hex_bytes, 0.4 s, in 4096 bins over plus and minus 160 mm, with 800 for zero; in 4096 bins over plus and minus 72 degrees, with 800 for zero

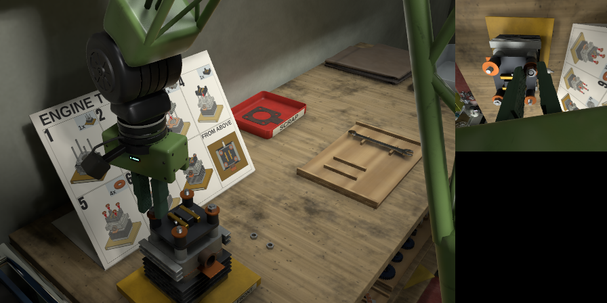R -116 442 521, 0 100 0, -88 0 47, 19. Base. Camera 614, -1 54 84, 100 1 0

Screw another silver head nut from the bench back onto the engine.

8008008008037FF58FD0E800800800
